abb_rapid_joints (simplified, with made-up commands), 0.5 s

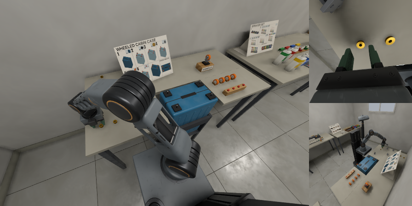R joints -43 29 98 0 52 44, 404 324 47, 0 0 -100, -1 -100 0, 42. Torso joints 392. Base. Head -22 52. Camera 10 138 612, 57 -23 -79, -38 -93 0
MoveAbsJ [-43.2,29.1,98.5,0.1,52.4,43.9], v10, fine, tool0;
g_MoveTo 42.0;
Set_torso [391.5];
Set_base [0.0,0.0,0.0];
Set_head [-22.1,52.0];

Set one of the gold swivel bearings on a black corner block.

MoveAbsJ [-43.1,29.9,98.7,0.2,51.1,43.4], v10, fine, tool0;
